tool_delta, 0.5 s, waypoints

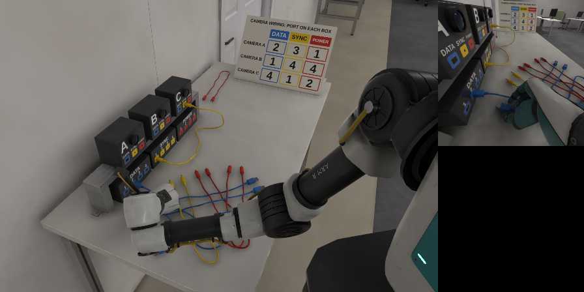R -182 707 635, -40 84 37, 69 0 73, 10, tips 15 29 125, 16 65 126, 6 43 75, -10 41 66, -21 39 60. Base. Camera 722, 0 62 79, 100 -1 0

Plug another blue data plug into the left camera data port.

R499500501500500500491t500505500i501493500m500500500r500500500l499500499
